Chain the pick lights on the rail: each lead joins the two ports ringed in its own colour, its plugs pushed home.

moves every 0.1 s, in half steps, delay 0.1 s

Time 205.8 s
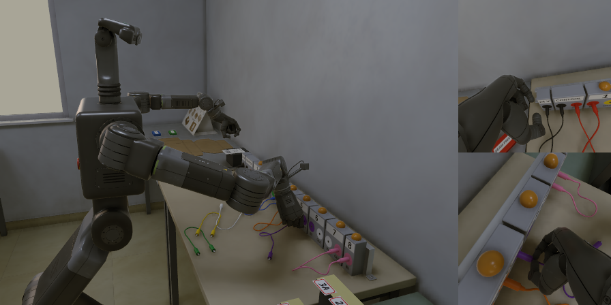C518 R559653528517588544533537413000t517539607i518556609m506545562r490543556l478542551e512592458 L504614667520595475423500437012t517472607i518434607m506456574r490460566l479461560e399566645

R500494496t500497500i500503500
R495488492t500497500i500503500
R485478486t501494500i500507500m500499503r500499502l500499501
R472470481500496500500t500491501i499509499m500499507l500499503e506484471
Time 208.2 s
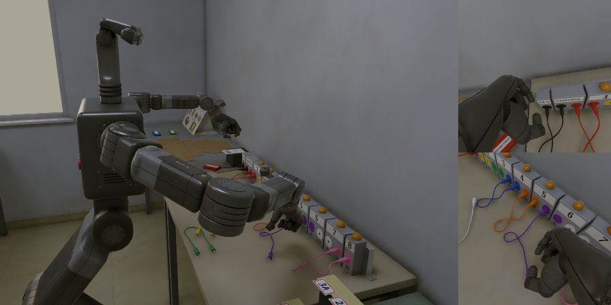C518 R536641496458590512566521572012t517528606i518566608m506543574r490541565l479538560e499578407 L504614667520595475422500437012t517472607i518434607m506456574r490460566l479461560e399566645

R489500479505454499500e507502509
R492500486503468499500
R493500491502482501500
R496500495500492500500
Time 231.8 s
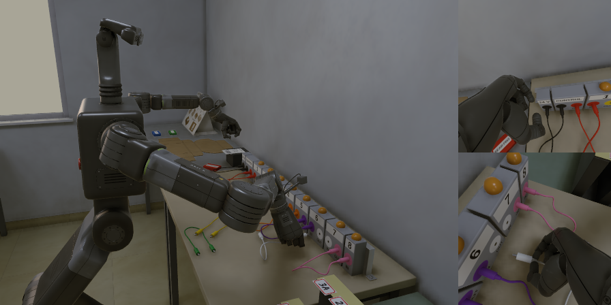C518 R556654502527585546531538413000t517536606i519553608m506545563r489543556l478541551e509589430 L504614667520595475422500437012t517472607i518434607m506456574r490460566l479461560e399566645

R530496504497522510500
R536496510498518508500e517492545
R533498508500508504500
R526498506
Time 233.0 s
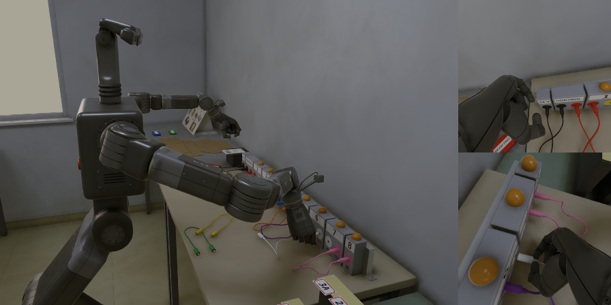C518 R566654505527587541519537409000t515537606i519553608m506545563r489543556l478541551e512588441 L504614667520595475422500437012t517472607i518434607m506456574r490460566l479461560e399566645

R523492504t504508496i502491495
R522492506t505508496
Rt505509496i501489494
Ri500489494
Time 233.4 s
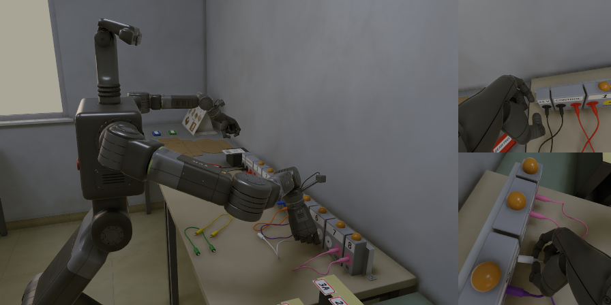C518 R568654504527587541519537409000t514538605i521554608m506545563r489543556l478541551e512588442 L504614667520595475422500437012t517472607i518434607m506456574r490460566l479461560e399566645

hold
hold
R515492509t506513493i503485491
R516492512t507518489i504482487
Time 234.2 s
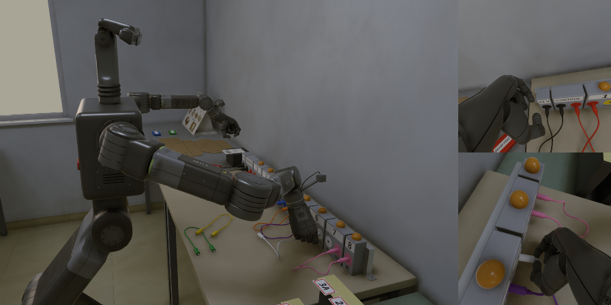C518 R568654505527587541518537409000t513540605i519554608m506545563r489543556l478541551e512588443 L504614667520595475422500437012t517472607i518434607m506456574r490460566l479461560e399566645

hold
hold
hold
R510494506t506514492i504483489m500500501
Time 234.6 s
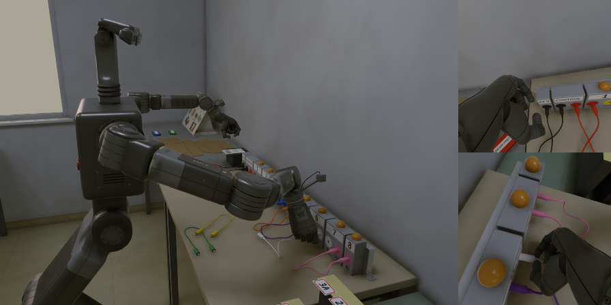C518 R568654506527587541518537409000t513540605i519554608m506545563r489543556l478541551e512589444 L504614667520595475422500437012t517472607i518434607m506456574r490460566l479461560e399566645

R503498499t505504498i501494495m500498503r500500503l500499501
R501498498t504493502i499507499m500499506r501496506l501498506
Rt503489502i499512500m500500509r501496507l501498505
R499494497t503488502i499512501r500499506
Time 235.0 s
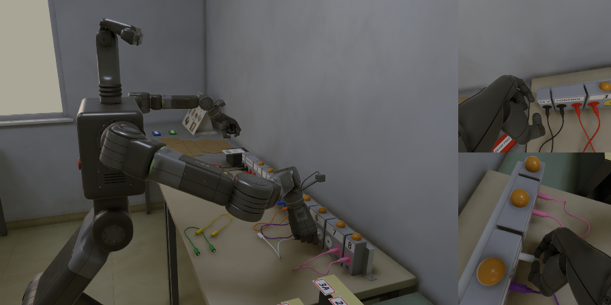C518 R568654506528587542519537409000t516536606i518558607m506543568r490541561l479540555e512589442 L504614668520595475423500437012t517472607i518434607m506456574r490460566l479461560e399566645

R492490493t501492501i499507501m500500505l500500502
R479476488t500498500i499501500r500500502
R467466489500496500500i500499500l500500502
R454458491496482500500r500500501e498476464
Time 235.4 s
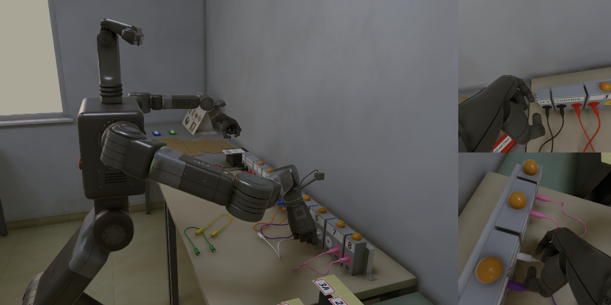C518 R566651505528587542520537409013t518527607i517567608m506543574r490540565l478539558e512588441 L504614668520595475422500437012t517472607i518434607m506456574r490460566l479461560e399566645

R445458495491462499500l500500502e498470461
R440462499488444497500e495470457
R440470503488434497500e492474458
R445480507486430496500
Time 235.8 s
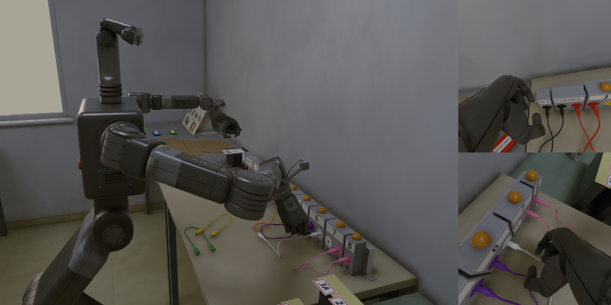C518 R555644505517589542544532416012t517527607i518566608m506543574r490540566l478539560e511583433 L504614667520595475422500437012t517472607i518434607m506456574r490460566l479461560e399566645

R448486509487428495500
R452494511488430493500
R455498513489430491500
R455502513490430489500e490488473
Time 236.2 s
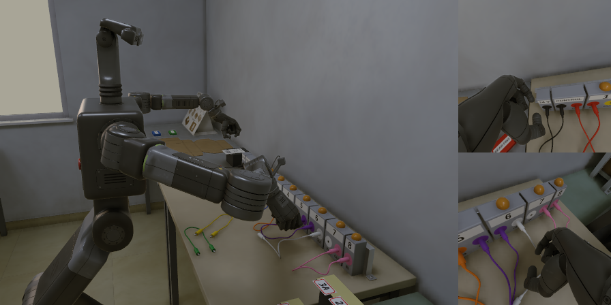C518 R545642507502592539579522443012t517527607i518566608m506543574r490540566l478539560e510580426 L504614667520595475422500437012t517472607i518434607m506456574r490460566l479461560e399566645

R457506514491428488500e489490472
R459512515494430487500e488494474
R461516514497430486500e487496476
R464522513497430486500e488496474
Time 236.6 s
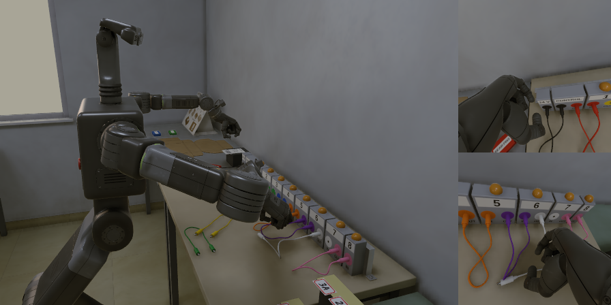C518 R536644510493595532598513485012t517527607i518566608m506543574r490540566l478539560e508578421 L504614667520595475422500437012t517472607i518434607m506456574r490460566l479461560e399566645

R467526513498430485500e488498477
R472532511499436486500
R477534507502444489500
R484536504502460492500
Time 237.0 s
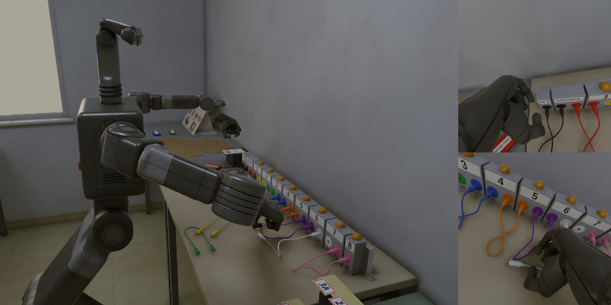C518 R530650512489596525595503530012t517527607i518566608m506543574r490540566l478539560e505578417 L504614667520595475422500437012t517472607i518434607m506456574r490460566l479461560e399566645

R490534501503476495500
R496522500501490498500
hold
R500498500500500500500
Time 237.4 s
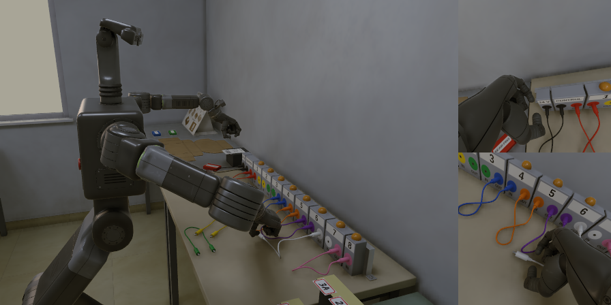C518 R529655513488596524590500544012t517527607i518566608m506543574r490540566l478539560e504581416 L504614667520595475422500437012t517472607i518434607m506456574r490460566l479461560e399566645

R498498499
hold
R502506501t500503500i500498500
R507520504500498500500t500505498i500495498m500500499r500500499l501500499
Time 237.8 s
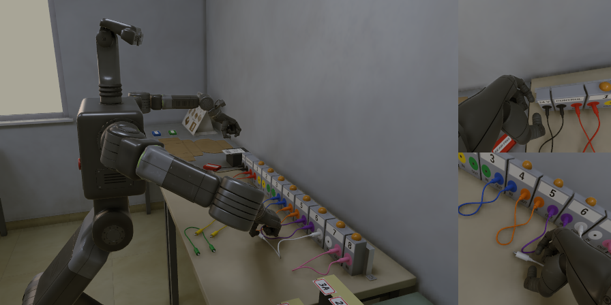C518 R528655513488596524590500544012t517527607i518566608m506543574r490540566l478539560e504581416 L504614667520595475422500437012t517472607i518434607m506456574r490460566l479461560e399566645

R509532508t500502500i500498500m500501500r499500500l501500500
R508536507501498498500t500502499i500497499r500500499
R503530507t501508496i502491496m500500498r500500498l500500498
R502522501t500499500i500499500m500500501r501500500l500499500
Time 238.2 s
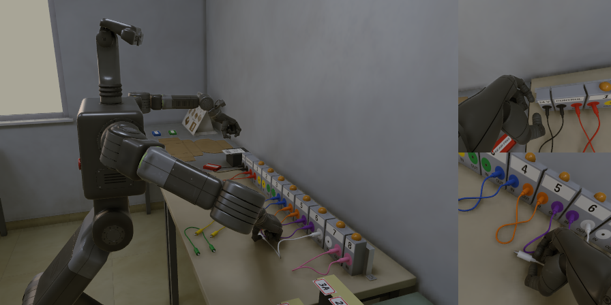C518 R530662515488596524589500545006t518532606i518562607m506544574r490540566l479539560e505584419 L504614667520595475423500437012t517472607i518434607m506456574r490460566l479461560e399566645

R501514498t501505498i501494498m500500499r500500499l500500499
Rt500496503i499504503m500500501r500500501l500500501
Ri499505503
Rt499496502i498507503
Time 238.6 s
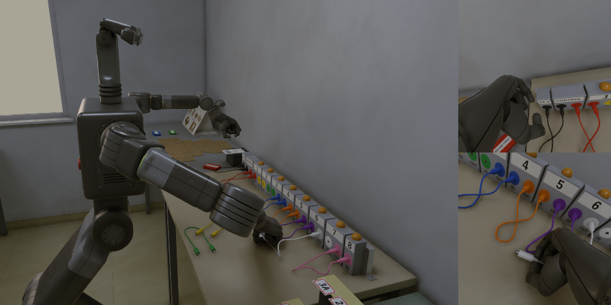C518 R530664515488596525589499545001t518535605i519558606m507544573r490540565l479539559e505586420 L504614667520595475422500437012t517472607i518434607m506456574r490460566l479461560e399566645

hold
Rt499497502i499504502
Rt499500501i500500501
Rt499503501i500496501
Ri501495500
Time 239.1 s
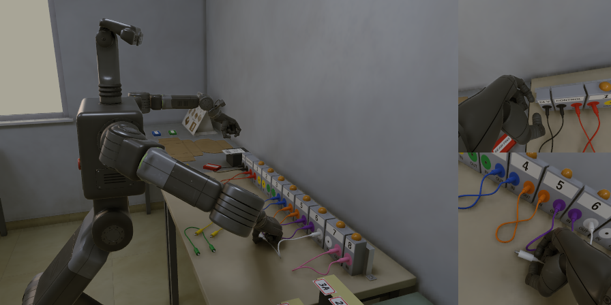C518 R530663515488596525589499545005t518533606i518562608m507544574r490540566l478539559e505586420 L504614667520595475422500437012t517472607i518434607m506456574r490460566l479461560e399566645

R498504496499498502500t500504500i501495500
Ri501495500
Ri500495500
Rt500499500i500495500
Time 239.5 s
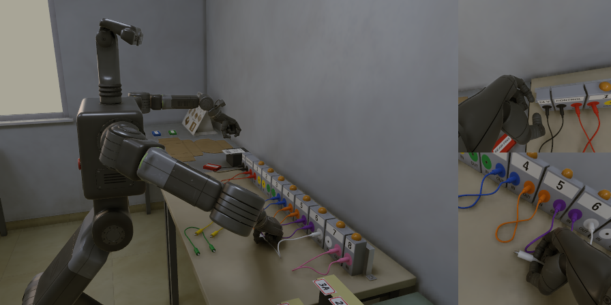C518 R531663515488596525589499546000t518537606i519557608m507544574r490540566l478539559e505585420 L504614667520595475422500437012t517472607i518434607m506456574r490460566l479461560e399566645

Rt500500499i500497498
Rt500504498i501494497m500500497r500501498l501501498
Rt501508496i502492495r500500497
Rm500500497r500500497l501500497
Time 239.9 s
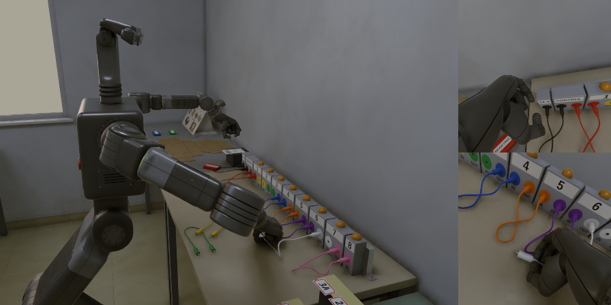C518 R531664515488596524589499546000t518537606i519554607m507544572r490541564l479540558e505585420 L504614667520595475422500437012t517472607i518434607m506456574r490460566l479461560e399566645

Ri501493497m500500497r500500497l500500498
Rm500500497r500500497l500500498
Rm500500497r500500497l500500498
Rt501507497m500500497r500500497l500501498
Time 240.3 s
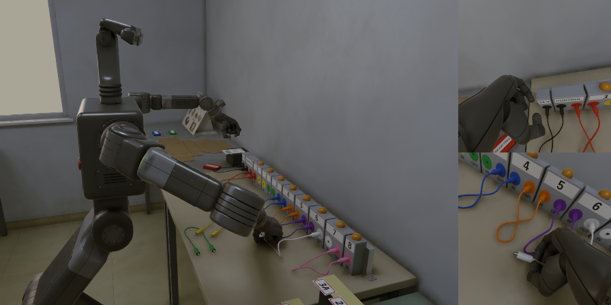C518 R530664515488596525589499546000t518537605i519553607m507544568r490540561l479540555e505586420 L504614667520595475422500437012t517472607i518434607m506456574r490460566l479461560e399566645

hold
Rm500500497r500501497l500501498
hold
R499496495
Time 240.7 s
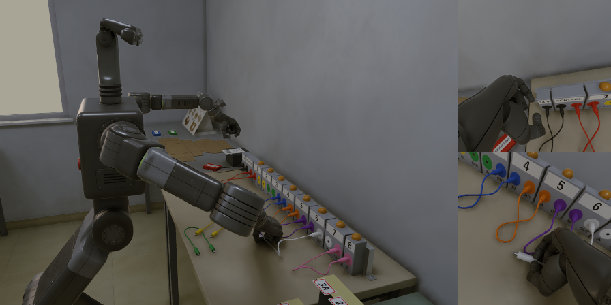C518 R530664515488596525589499546000t518537606i519553607m507544565r490541558l478541553e505586420 L504614667520595475422500437012t517472607i518434607m506456574r490460566l479461560e399566645

R503482490500502500500m500501498r499501499l500501498e501482494
R509466485500510500500
R518452478499528502500t501505498i501495497r500502499
R524450468498548503500t501503499i501497498
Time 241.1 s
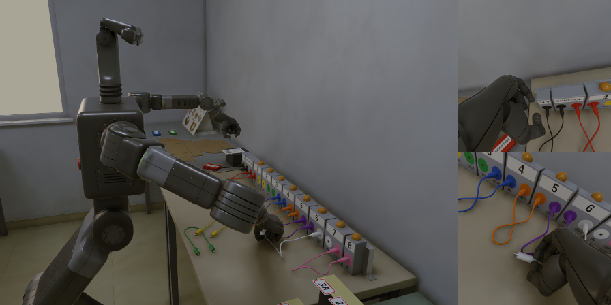C518 R532660513489596525591500542000t517537606i519553608m507545563r490542556l478542551e505583419 L504614667520595475422500437012t517472607i518434607m506456574r490460566l479461560e399566645

R531450460496564502500m500500501r500501501l501499501
R534460455496572502500t501504498i501496498e504496505
R537468454496576502500t501505497i501495497l500500501e511494513
R539476454496576502500t501506497i501494497r500500499
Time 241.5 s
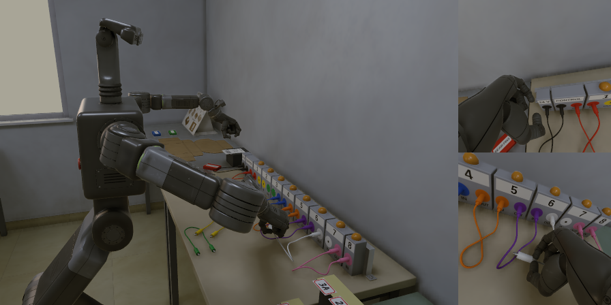C518 R538651506498597526600502501000t518537606i519554608m507545563r490543557l479541552e504582417 L504614667520595475422500437012t517472607i518434607m506456574r490460566l479461560e399566645

R539482454498576503500t501507497i501493496l500501499
R540490456498576503500m500500499
R539494458498576503500t501508497i501492496
R541500459498576503500e516510543
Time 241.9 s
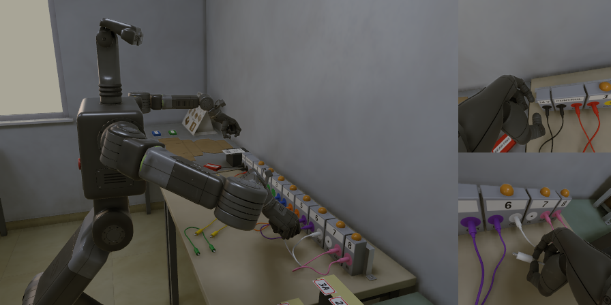C518 R546648498508597523588504452000t518537606i520553608m507545563r490543556l478542551e507583421 L504614667520595475422500437012t517472607i518434607m506456574r490460566l479461560e399566645

R540504461500576504500t501507497i501493496e517510545
R539510465500572504500t500504498i499495498e515510544
R534516471500566504500i499496498m500500501l500499501
R528520480501554503500m500500502r500500501
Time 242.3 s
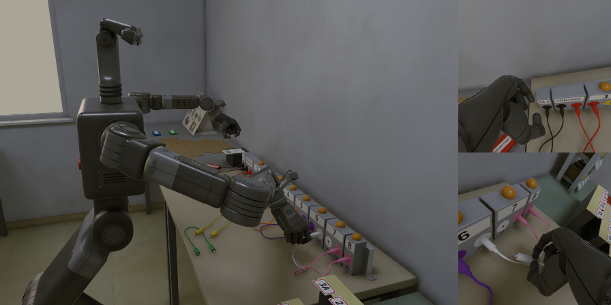C518 R555650490515597517554506416000t517537606i520553609m507545563r490543556l478542551e510585429 L504614667520595475423500437012t517472607i518434607m506456574r490460566l479461560e399566645

R522524487501538503500t501504498l501499501
R516520493500522500500r500499501l501500501
hold
R502502497
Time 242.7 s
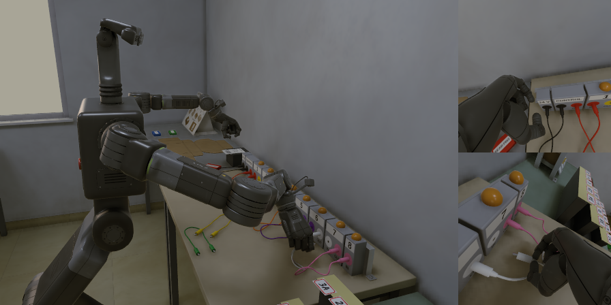C518 R559654488518598513532507406000t517537606i519553609m507545564r490542557l478541552e511589436 L504614667520595475422500437012t517472607i518434607m506456574r490460566l479461560e399566645

hold
hold
R516496505503510490500
R532492510508520484500
R538494514507518485500
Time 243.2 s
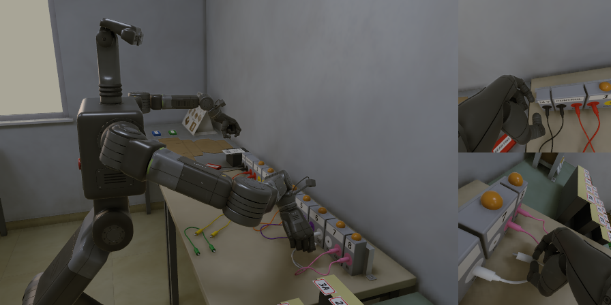C518 R561654489522597513529507405000t517537606i519553609m507545564r490542557l479541552e511589437 L504614667520595475423500437012t517472607i518434607m506456574r490460566l479461560e399566645

R536496510
R526498506
R520496502
R512498503
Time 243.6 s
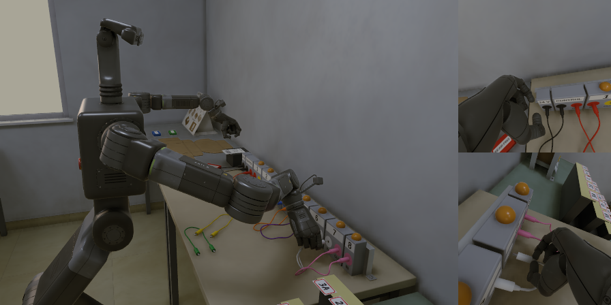C518 R568653491527595514524507403000t517537606i519553609m507545564r490542557l479541552e512590442 L504614667520595475422500437012t517472607i518434607m506456574r490460566l479461560e399566645

R512498503
R512498503
R514496504
R517494506t502505498i501495497
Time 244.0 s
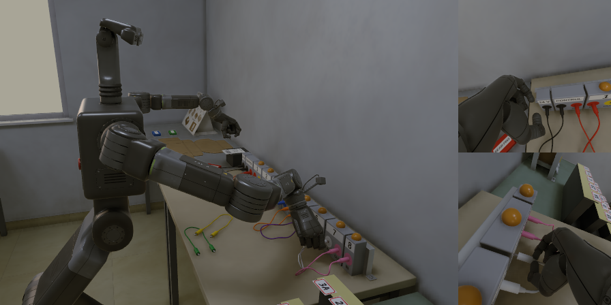C518 R570654492527595514524507403000t516537606i519554609m507545564r490542557l479541552e512590444 L504614667520595475422500437012t517472607i518434607m506456574r490460566l479461560e399566645

R519494507t502506498i501493496r500501499
R521494508t503506497m500500499l500500499
R523494509t504507497i502492495e506490517
R521492508i502491494
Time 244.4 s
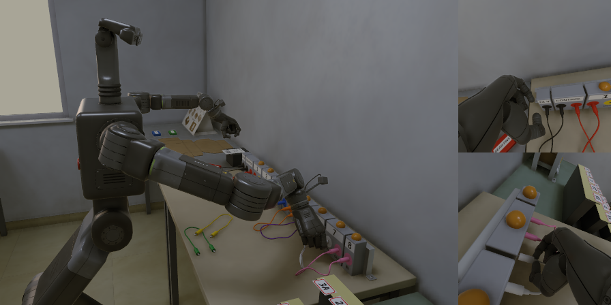C518 R571653492526596513523507403000t514538605i519555609m507545564r490543557l478541552e512590446 L504614667520595475422500437012t517472607i518434607m506456574r490460566l479461560e399566645

Rt504507497i501490494m500500499
Rr499500499
hold
hold
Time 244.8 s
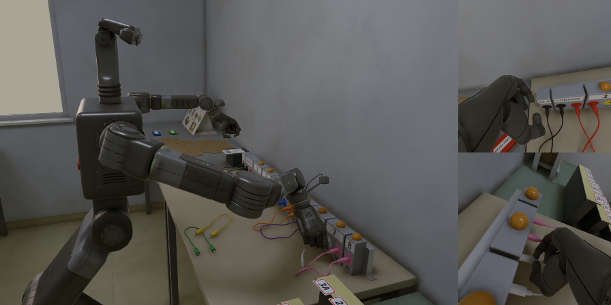C518 R572653492527595513523507403000t513538605i518555609m507545563r490543556l478541551e513589447 L504614667520595475422500437012t517472607i518434607m506456574r490460566l479461560e399566645

R506496501t505506498i502492495m500500501r500500501 L494502483500510500500
R503498499t504499499i500500497m500499505r501498503l500500501 L487504464498520499500
R501498498t504492501i499508498m499501507r500498505l501498506 L481510435497528498500
Rt503489503i498511499m499499509r500498508l501498507 L481514412497532498500
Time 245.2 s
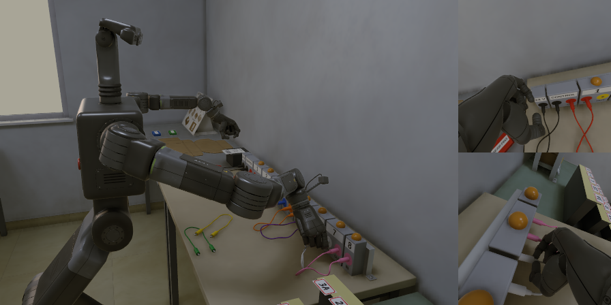C518 R572653493527595514524507403000t514538605i519556608m507544566r490541558l478541552e513589446 L502615663519595473418500443012t517472607i518434607m506456574r490460566l479461560e397566645

R499492497t504489504i499510501 L480520385497534498500
R494488494t502495501i499504501m500499504r500500504l500500503 L481522372494534499500
R482476491t501499499i500501500 L480524367494532499500
R470462487500498500500 L481524365496532500500
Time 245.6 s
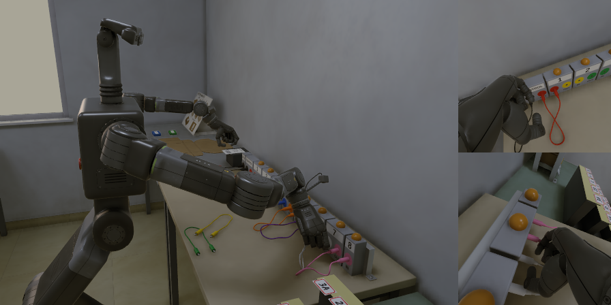C518 R572652492527595514524507403013t518527608i517566608m506543574r490540565l479539559e513589445 L499619641513593467407500463012t517472607i518434607m506456574r490460566l479461560e392567644

R458440484500486500500t500501499 L482526366497530498500
R450420479498470499500 L484526367496530500500
R446406477498452499500e487444413 L487526366496528500500
R446400477497438498500 L487526366496528500500
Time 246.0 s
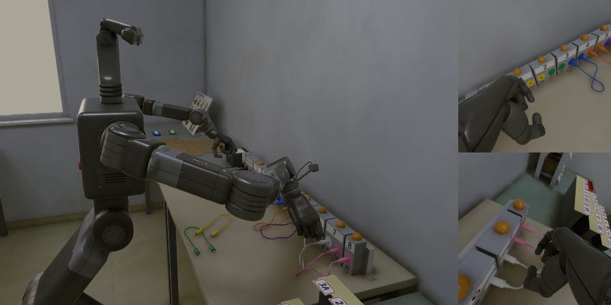C518 R564640489526595517536507407012t518527606i517566608m506543574r490540566l478539559e512585436 L495625615506593463402500483012t517472607i518434607m506456574r490460566l479461560e391569644

R450404479497430498500 L487530366496528500500e542514500
R454412479498428496500 L487532366496530500500e548512501
R462420482499428497500 L490530366496530500500
R467432485499430497500 L490532368496528500500
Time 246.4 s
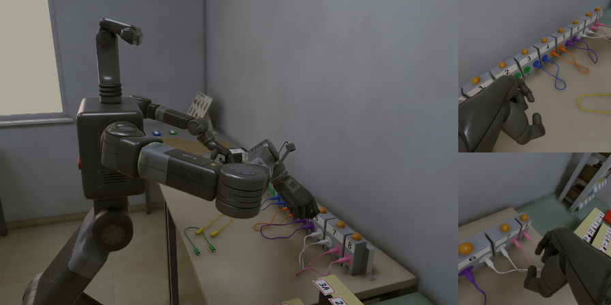C518 R554622486518595525574504433012t518527606i517566608m506543574r490540566l478539559e506573417 L493631589499592460400500502012t517472607i518434607m506456574r490460566l479461560e399571644

R470442487499430497500 L489532370496528500500
R474454489499430497500 L489536370496528500500
R480472490500436496500 L489536370495528501500
R485490493502444497500 L491538371495528501500
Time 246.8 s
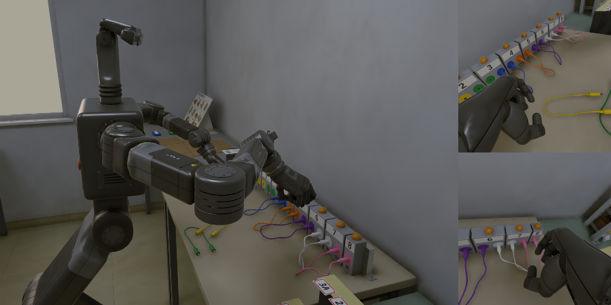C518 R548612484507595530596502473012t518527606i517566608m506543574r490540566l478539559e496568402 L491637564491590458402500521012t517472607i518434607m506456574r490460566l479461560e413578642

R489510496501460498500 L491542371496530502500e593548458
R494520499501474498500 L492546374497532501500e594548449
R497518501 L492548388496530500500e583544447
R498510499500496500500 L493550407496528500500
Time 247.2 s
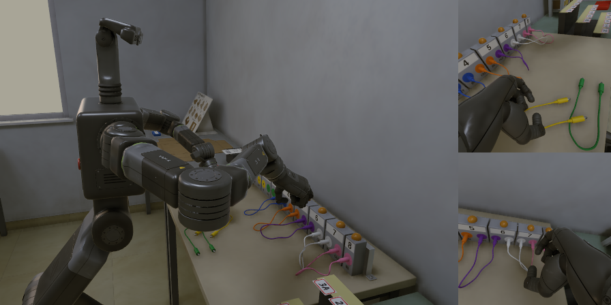C518 R546614483501595532600500498012t518527606i517566608m506543574r490540566l478539559e489568396 L489646539481589459409499540012t517472607i518434607m506456574r490460566l479461560e430587635

L496544437497520501500
L498536461497512501500
L496522484
L498508496
